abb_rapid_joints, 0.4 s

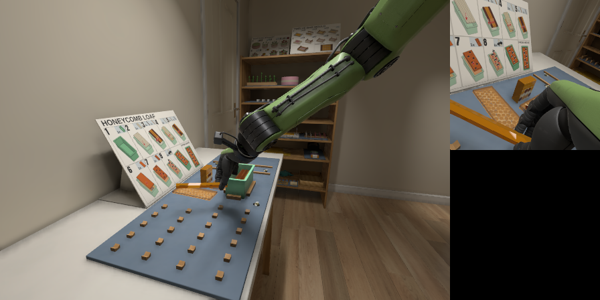R joints -32 56 93 -63 129, 285 -596 89, 26 -15 -95, -8 -99 13, 9, tips 15 35 124, 23 59 126, 7 59 125, -10 41 57. Torso joints 872. Base. Camera 396 -44 330, -21 -95 -25, -98 22 -1
MoveAbsJ [-32.3,55.5,92.9,-63.0,129.4], vmax, fine, tool0;
g_MoveTo 9.3;
Set_thumb [14.9,34.9,124.4];
Set_index [23.4,59.2,125.7];
Set_middle [6.8,59.2,125.1];
Set_ring [-10.0,41.2,57.4];
Set_torso [871.9];
Set_base [0.0,0.0,0.0];

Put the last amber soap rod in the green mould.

MoveAbsJ [-39.7,68.2,77.5,-29.4,123.1], vmax, fine, tool0;
g_MoveTo 0.0;
Set_thumb [16.2,47.6,120.4];
Set_index [22.2,52.4,123.6];
Set_middle [6.2,52.9,122.4];
Set_ring [-10.0,41.6,56.5];
